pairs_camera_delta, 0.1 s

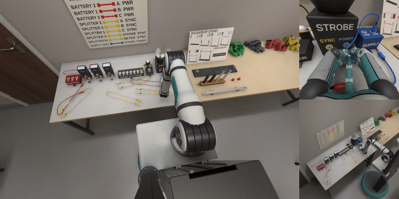R 158 -239 1157, 17 -74 65, 62 59 51, 9, tips 0 -13 147, 12 -4 147, 7 10 147, -8 10 147, -11 -4 147. Base. Camera 1741, 0 -44 -90

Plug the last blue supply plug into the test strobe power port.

position x=-1 y=-5 z=+4 grip=-2 thumb thumb_x=+0 thumb_y=+1 thumb_z=-1 index index_x=-1 index_y=+0 index_z=-1 middle middle_x=+0 middle_y=-1 middle_z=+0 ring ring_x=+1 ring_y=-1 ring_z=+0 little little_x=+0 little_y=+0 little_z=-1 | base forward=+0 left=+0 turn_left=+0.0
